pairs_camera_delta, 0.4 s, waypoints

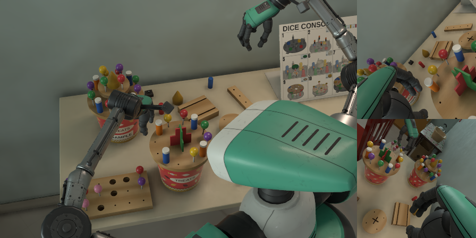R 233 -230 1264, 1 68 73, -98 16 -13, 22, tips 15 28 125, 24 65 126, 7 65 126, -10 40 66, -22 40 59. L -93 18 1195, 5 67 74, -12 74 -67, 33, tips 15 -23 124, 24 -71 125, 6 -71 125, -10 -40 66, -22 -39 60. Base. Camera 1126, 0 -68 -73

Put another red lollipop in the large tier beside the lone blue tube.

R: position x=+1 y=+0 z=+0 thumb thumb_x=+0 thumb_y=+0 thumb_z=+0 middle middle_x=+0 middle_y=+0 middle_z=+0 little little_x=+1 little_y=+0 little_z=+0 | L: position x=-31 y=+54 z=+14 rotation rx=-0.3 ry=+3.1 rz=+5.0 grip=+1 thumb thumb_x=+0 thumb_y=+0 thumb_z=+0 index index_x=+0 index_y=+0 index_z=+0 ring ring_x=+0 ring_y=+0 ring_z=+0 little little_x=+0 little_y=+0 little_z=+0
